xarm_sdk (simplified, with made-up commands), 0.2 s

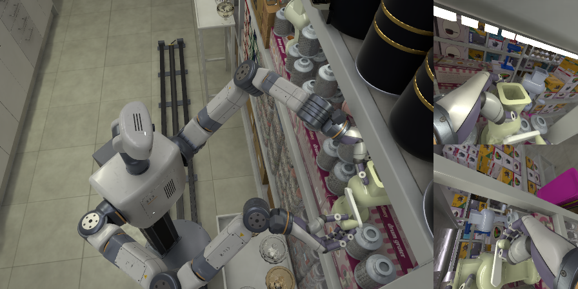R 677 172 293, 51 86 11, 80 -42 -43, 20, tips 15 26 124, 21 63 126, 3 61 126, -12 55 122, -28 57 109. L 675 306 361, 71 -44 -55, -60 -78 -14, 55, tips 15 -9 125, 24 -80 125, 6 -79 125, -10 -43 56, -22 -42 51. Base. Camera 641 -224 1085, -39 40 -83, 76 64 -5
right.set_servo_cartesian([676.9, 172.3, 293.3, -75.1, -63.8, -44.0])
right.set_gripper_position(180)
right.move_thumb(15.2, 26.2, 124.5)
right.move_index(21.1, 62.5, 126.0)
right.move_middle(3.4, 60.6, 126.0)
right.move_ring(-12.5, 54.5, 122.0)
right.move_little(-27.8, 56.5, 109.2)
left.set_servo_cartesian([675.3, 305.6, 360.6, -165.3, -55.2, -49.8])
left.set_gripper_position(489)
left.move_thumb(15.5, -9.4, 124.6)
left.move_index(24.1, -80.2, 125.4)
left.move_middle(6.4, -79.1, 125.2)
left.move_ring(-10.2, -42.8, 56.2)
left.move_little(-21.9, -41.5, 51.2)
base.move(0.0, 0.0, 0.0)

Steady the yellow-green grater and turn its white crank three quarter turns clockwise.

right.set_servo_cartesian([674.7, 170.6, 294.3, -74.9, -63.8, -44.0])
right.set_gripper_position(317)
right.move_thumb(15.2, 17.2, 123.5)
right.move_index(21.1, 73.5, 125.0)
right.move_middle(3.4, 73.6, 125.0)
right.move_ring(-12.5, 71.5, 122.0)
right.move_little(-28.8, 70.5, 109.2)
left.set_servo_cartesian([675.2, 305.8, 360.6, -164.9, -55.2, -50.0])
left.set_gripper_position(525)
left.move_thumb(15.5, -6.4, 124.6)
left.move_index(24.1, -83.2, 125.4)
left.move_middle(6.4, -82.1, 125.2)
left.move_ring(-10.6, -42.3, 55.7)
left.move_little(-21.2, -40.6, 51.9)
base.move(-0.2, 0.2, 0.0)
